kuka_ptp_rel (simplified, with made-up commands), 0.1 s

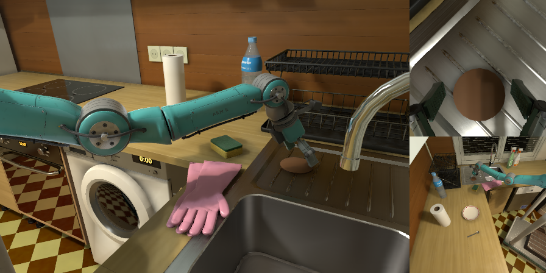R joints -2 64 36 0 -71 0, 1229 26 28, 48 1 -88, 3 -100 0, 96. Camera 773 -626 437, 23 88 -41, 96 -28 -4

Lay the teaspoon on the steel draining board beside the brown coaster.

PTP_REL {A1 -0.27, A2 -0.39, A3 2.36, A4 -0.14, A5 -1.97, A6 0.27}
